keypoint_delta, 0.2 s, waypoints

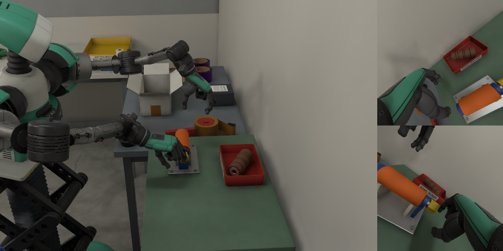R -53 743 1110, 33 94 2, 94 -33 4, 26, tips 15 18 124, 18 74 126, 6 43 74, -10 40 66, -22 39 60. L 20 639 1303, -21 98 0, -98 -21 -5, 67, tips 15 -6 124, 24 -88 125, 6 -88 125, -10 -40 66, -21 -39 60. Camera 819, -1 48 88, 100 1 0

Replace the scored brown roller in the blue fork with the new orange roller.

R495467476496501500505498501t500499500i499503499m500500500r500500500l500500500 L499499497496500502505501503t500501500i500500500m501500500r500500500l500500500
